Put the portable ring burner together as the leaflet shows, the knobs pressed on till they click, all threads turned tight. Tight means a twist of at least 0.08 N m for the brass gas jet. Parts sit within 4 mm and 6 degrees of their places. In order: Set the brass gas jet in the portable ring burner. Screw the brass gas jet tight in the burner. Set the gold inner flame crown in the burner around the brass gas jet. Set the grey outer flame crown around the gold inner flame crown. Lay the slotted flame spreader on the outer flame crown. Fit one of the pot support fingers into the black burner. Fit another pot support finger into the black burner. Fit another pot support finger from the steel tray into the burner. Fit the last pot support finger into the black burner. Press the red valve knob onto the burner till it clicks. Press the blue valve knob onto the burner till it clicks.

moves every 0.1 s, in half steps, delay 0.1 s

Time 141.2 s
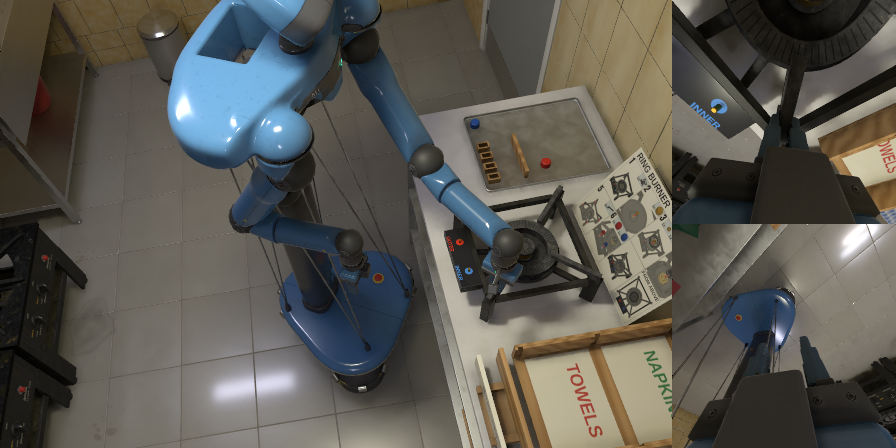C556 R465905460500600500463500407044e391851491 L565899449499600500580501441028e519834514

hold
L500488500
L500468500
L504454509500500500526
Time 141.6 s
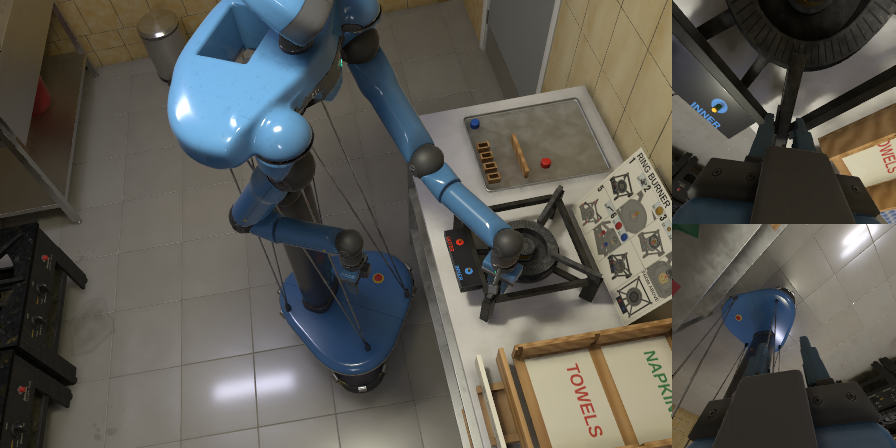C556 R465905460500600500463500407044e391851491 L565897449499600500580501440028e519834514

L509448525502504498500
L523456550501508496500
L540470584501510496500
L551482608503514493500
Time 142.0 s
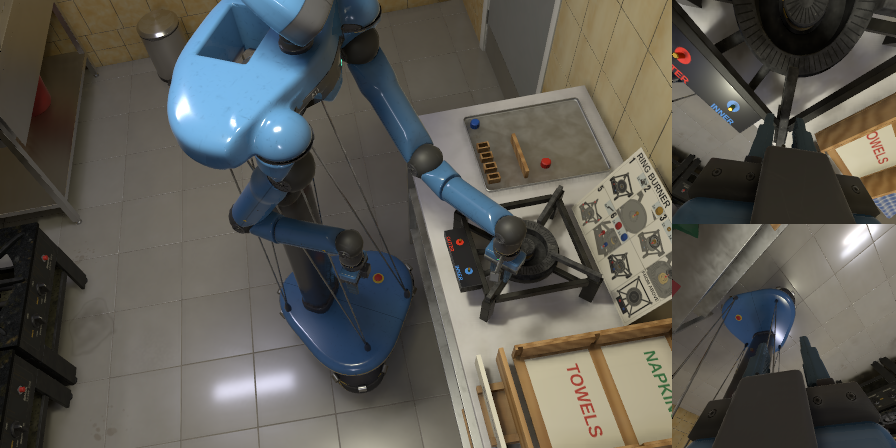C556 R465905460500600500463500407044e391851491 L568887457501600500578499437037e520840521

L554492615503516493500
L555498617503516493500
L554500615504518491500
L554502613506520491500
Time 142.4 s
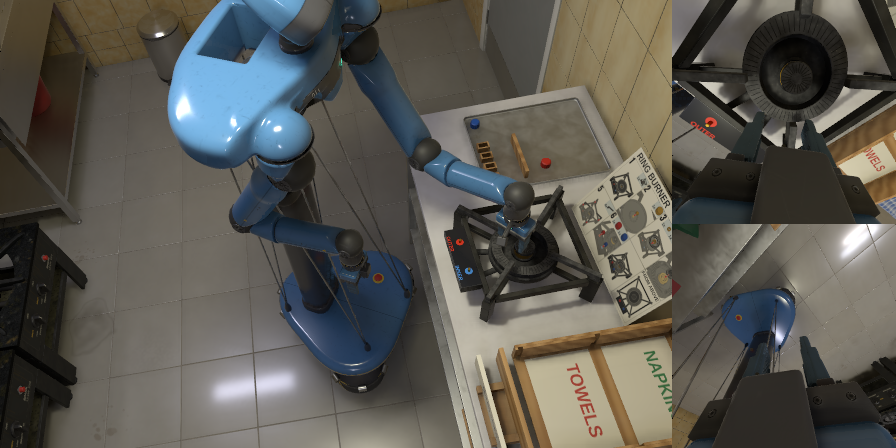C556 R465905460500600500463500407044e391851491 L579885479506600501571497430054e520847532

L554506613506520491500
L554510613504520491500
L554516613504520491500
L554520613506520491500
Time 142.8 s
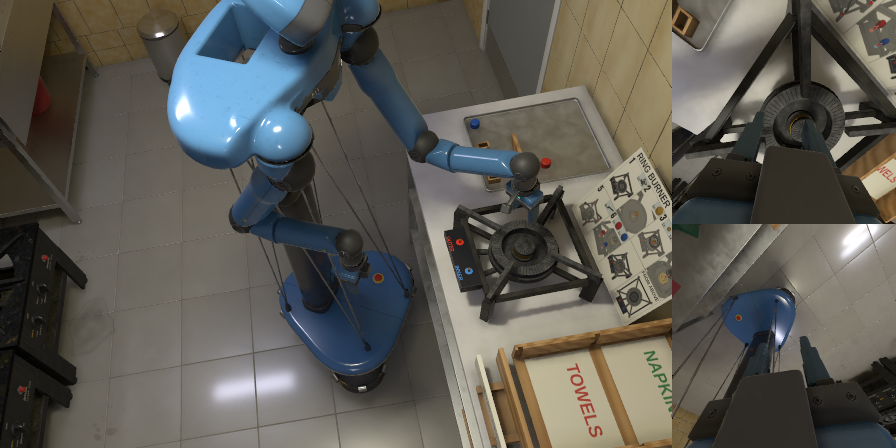C556 R465905460500600500463500407044e391851491 L593887507514599503557494418054e520853547

L554524611508522490500
L553530610508522490500
L553536608506520491500
L550538606506518491500
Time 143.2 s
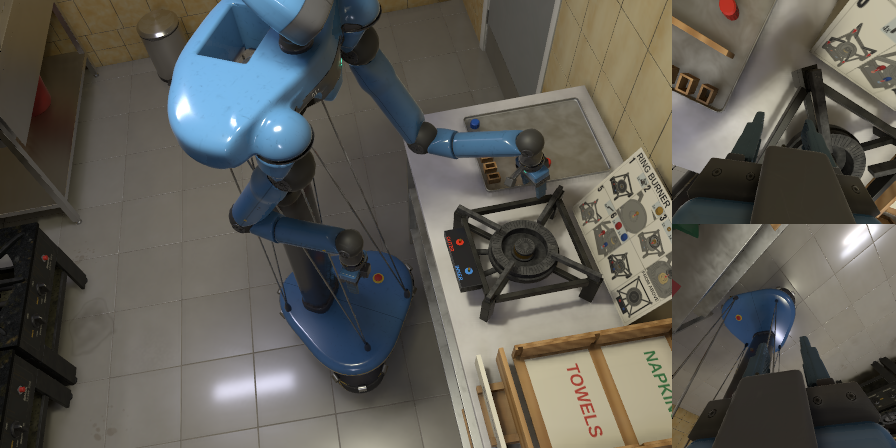C556 R465905460500600500463500407044e391851491 L603892528520598505545495411054e520855555

L550540606508518490500
L550542606508518490500
L550544606507516493500
L550546602507514493500
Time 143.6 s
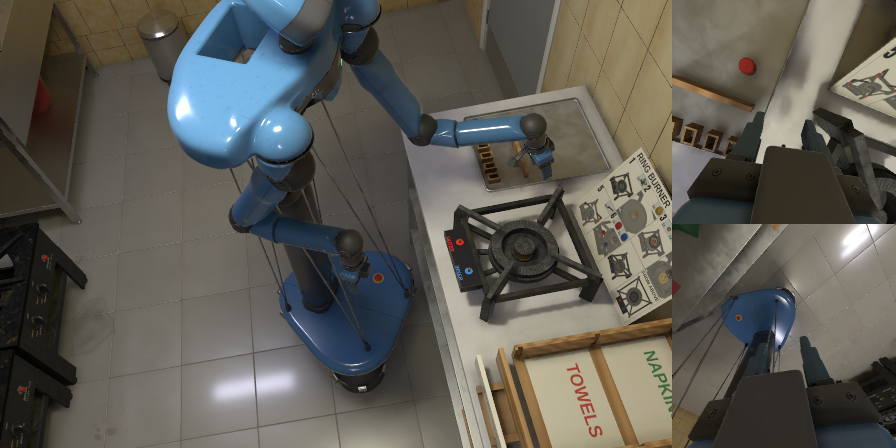C556 R465905460500600500463500407044e391851491 L616902555528596506530497405054e522856565

L546550595505514493500
L535550572505510495500
L522546547504506497500
L513534522502504498500
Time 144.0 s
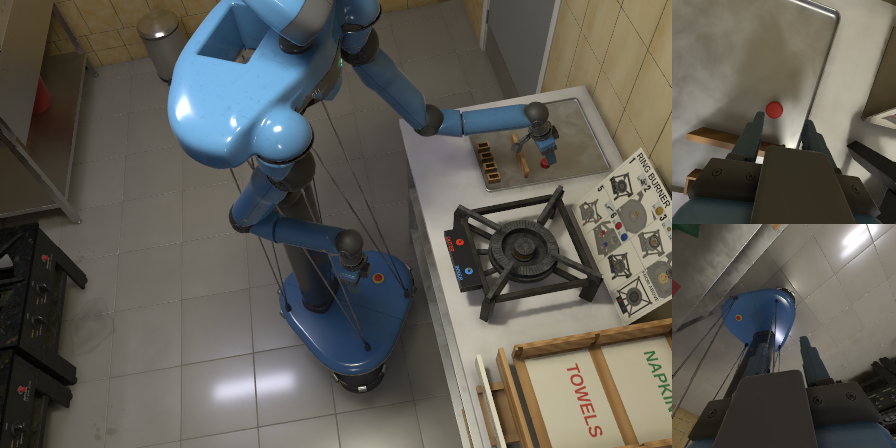C556 R465905460500600500463500407044e391851491 L625913574532594507521500402054e526853571

L506522507
L500512500
L500506498
hold
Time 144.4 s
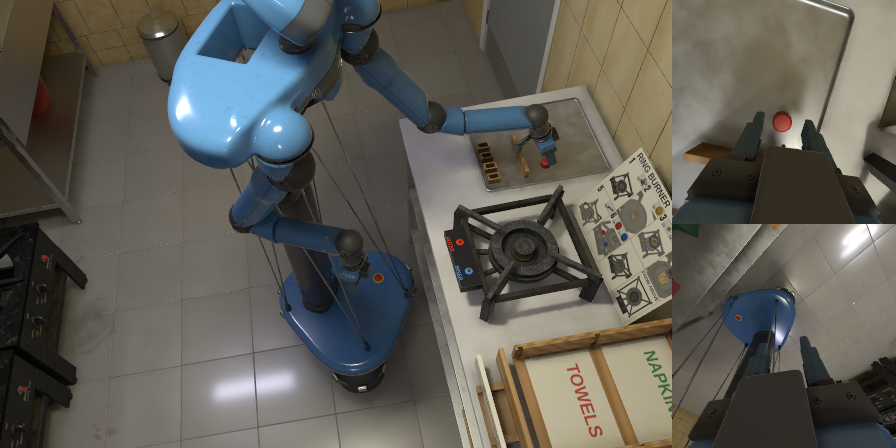C556 R465905460500600500463500407044e391851491 L626917575533594507520500402054e527853571

hold
hold
L498512500
L496524501500498498500
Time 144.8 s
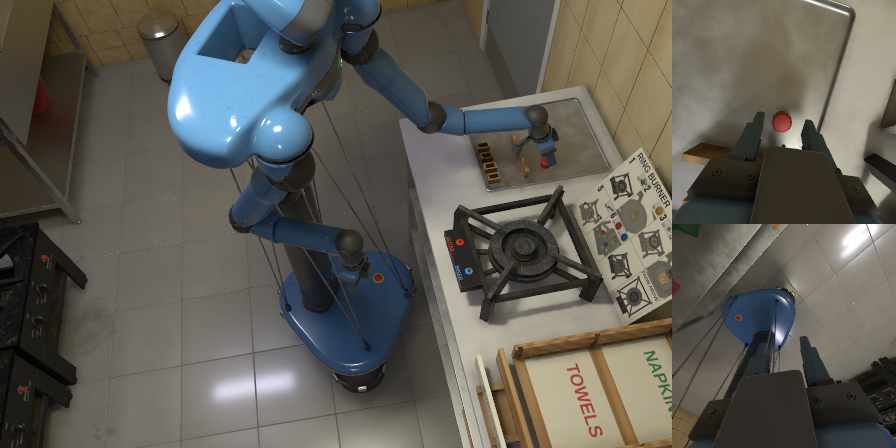C556 R465905460500600500463500407044e391851491 L626918575533594507520500402054e527853571

L498530500
L498530500
L500524500
L500516500
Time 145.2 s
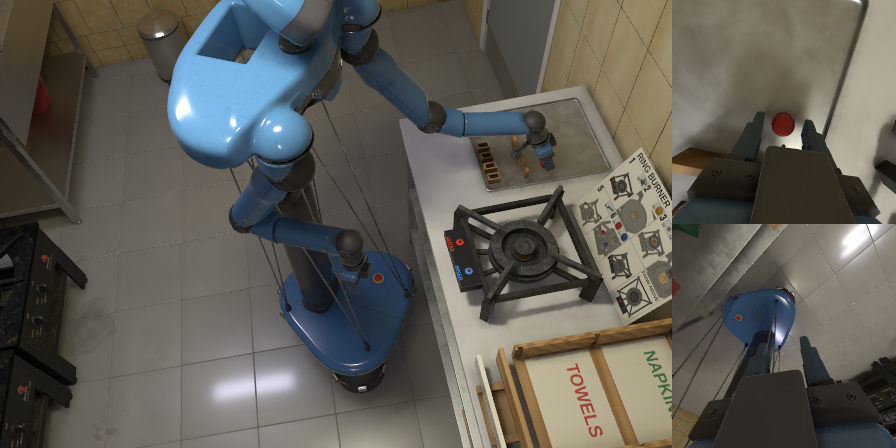C556 R465905460500600500463500407044e391851491 L625925575534594507521500402054e528853571

hold
L500502498
L500500498500500500460
L500500500500500500460
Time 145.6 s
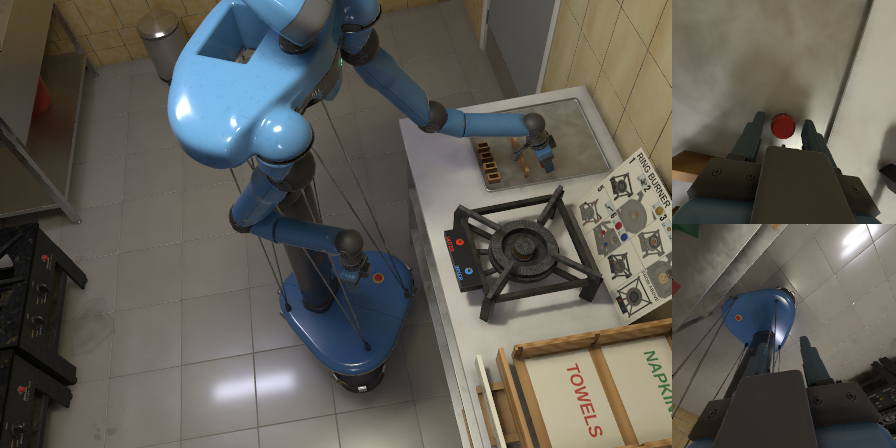C556 R465905460500600500463500407044e391851491 L626926575534594507521500402054e528852571

L500500500500500500460
hold
L500498500500500500460
L498498500500500500464
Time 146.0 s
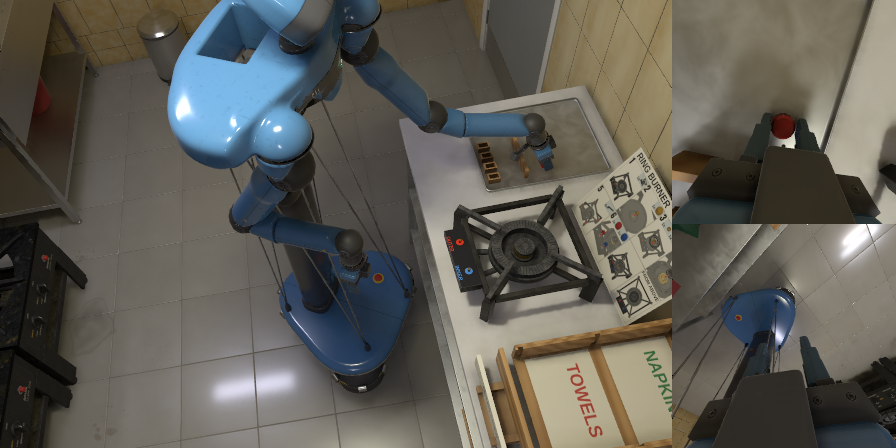C556 R465905460500600500463500407044e391851491 L626926575534594507521500402033e528852571

hold
L500500500
hold
hold
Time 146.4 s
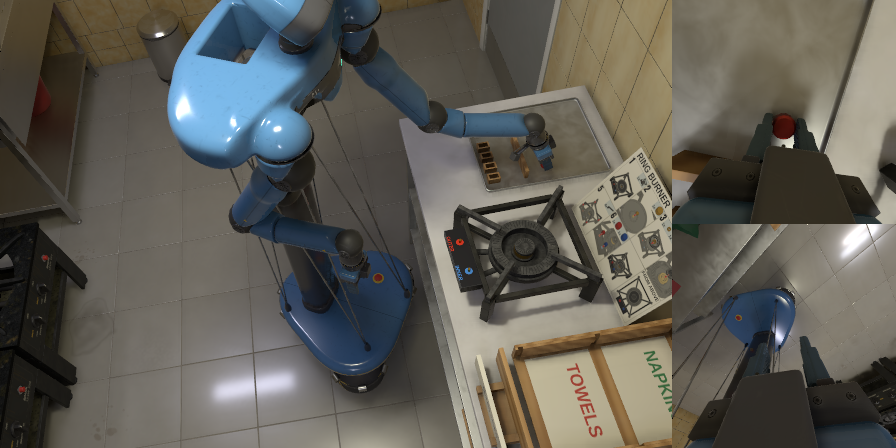C556 R465905460500600500463500407044e391851491 L626926575534594507521500402032e528852571

hold
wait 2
L498482500500502500500
L495464495
L479446478500508502500
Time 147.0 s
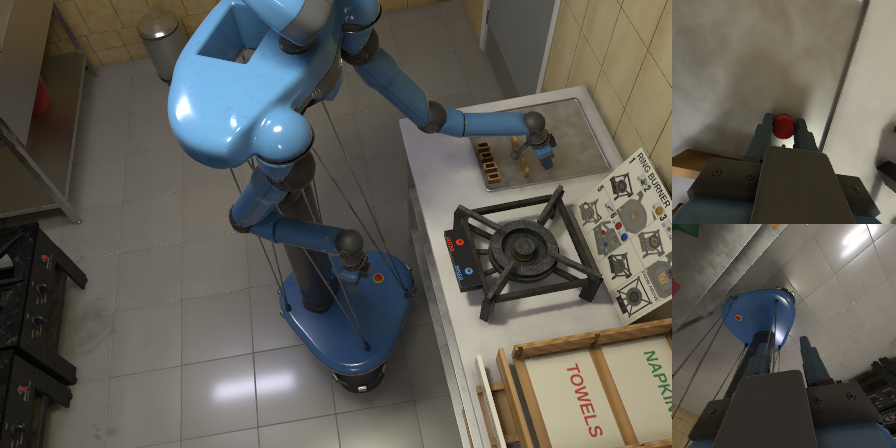C556 R465905460500600500463500407044e391851491 L625922575534594507520500402032e526853571

L461434457500514502500
L442428438501520504500
L429430423501526504500
L421432416501530504500
